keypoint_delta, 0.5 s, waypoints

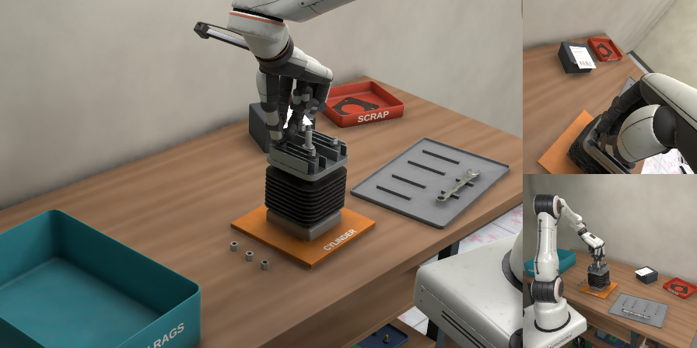R 52 696 1399, -2 100 0, 52 1 85, 1, tips 21 54 177, 34 77 178, 9 77 177, -14 58 83, -30 58 75. Base. Camera 904, 1 49 87, 100 -2 0

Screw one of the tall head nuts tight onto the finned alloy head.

R498503504497499518509499480t501512496i499496498m500498499r499503497l500501499 B500500500
